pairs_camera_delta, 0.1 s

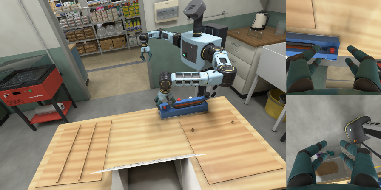R 38 -356 1434, 14 79 60, 98 -1 -22, 30, tips 19 -23 131, 19 23 131, -19 24 131, -19 -24 131. L 141 61 932, 10 65 75, -97 24 -8, 66, tips 19 42 132, 19 -40 132, -19 -40 131, -19 40 131. Base. Camera 770, -14 -79 -60

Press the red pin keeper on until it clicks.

R: position x=+0 y=+0 z=+0 grip=-1 index index_x=+0 index_y=+0 index_z=+0 middle middle_x=+0 middle_y=+0 middle_z=+0 | L: position x=-5 y=-12 z=+0 rotation rx=-4.5 ry=-11.1 rz=-9.3 grip=+8 thumb thumb_x=+0 thumb_y=+3 thumb_z=+0 index index_x=+0 index_y=-5 index_z=+0 middle middle_x=+0 middle_y=-5 middle_z=+0 ring ring_x=+0 ring_y=+5 ring_z=+0 | base forward=+0 left=+0 turn_left=+0.0
